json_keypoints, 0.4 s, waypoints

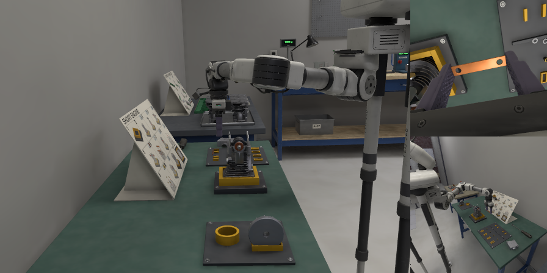R 680 -133 976, 1 -1 -100, -1 -100 1, 67. Base. Camera 666 1247 1290, 5 -97 -23, -100 -4 -4
{"arm": {"points": [678.6, -132.4, 1096.5, 680.5, -89.8, 976.1, 679.6, -177.1, 976.9]}, "base": [0.0, 0.0, 0.000]}

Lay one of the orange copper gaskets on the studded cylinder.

{"arm": {"points": [654.7, -27.1, 1156.7, 656.2, 14.4, 1036.4, 655.3, -70.4, 1037.0]}, "base": [-0.1, -0.1, 0.000]}
